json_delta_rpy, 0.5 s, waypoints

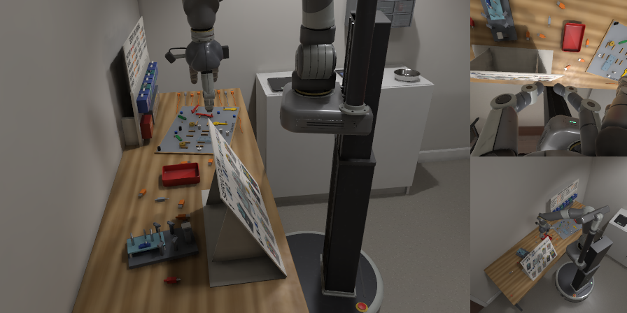R 362 294 1202, 1 -8 -100, 30 -95 8, 18, tips 0 -21 176, 30 125 157, 0 20 178, -30 125 157. Base. Camera 110 1308 1611, 15 -86 -50, -99 -16 -4

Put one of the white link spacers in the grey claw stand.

{"arm": {"position": {"x": 0.1, "y": -1.2, "z": -0.1}, "rotation": {"roll": 0.0, "pitch": 0.0, "yaw": -0.1}, "thumb": {"thumb_x": 0.0, "thumb_y": 0.1, "thumb_z": 0.1}, "index": {"index_x": 0.0, "index_y": -0.1, "index_z": 0.1}, "middle": {"middle_x": 0.0, "middle_y": -0.1, "middle_z": 0.1}, "ring": {"ring_x": 0.0, "ring_y": 0.1, "ring_z": -0.1}}, "base": {"forward": 0.0, "left": 0.0, "turn_left": -15.7}}
